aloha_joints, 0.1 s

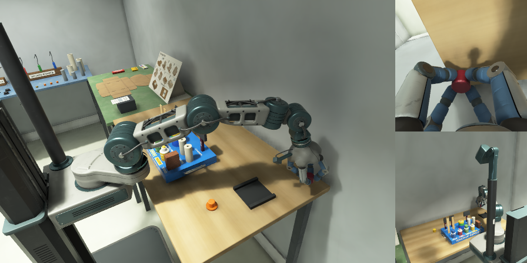R joints 42 -16 64 40 3 57 -58, 738 -383 57, 26 -15 -95, 84 52 15, 26, tips 0 -22 156, 23 0 156, 0 23 156, -23 0 157. Torso joints 572. Base. Camera 133 -776 676, 35 77 -53, 88 -46 -8
[0.726, -0.287, 1.125, 0.704, 0.052, 1.002, -1.020, 0.16, 0.000, -0.022, 0.156, 0.023, 0.000, 0.156, 0.000, 0.023, 0.156, -0.023, 0.000, 0.157, 0.572, 0.000, 0.000, 0.000]

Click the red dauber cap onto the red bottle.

[0.743, -0.313, 1.106, 0.716, 0.057, 1.010, -1.017, 0.07, 0.000, -0.009, 0.149, 0.001, 0.000, 0.144, 0.000, 0.001, 0.144, 0.000, 0.000, 0.144, 0.572, 0.000, 0.000, 0.000]
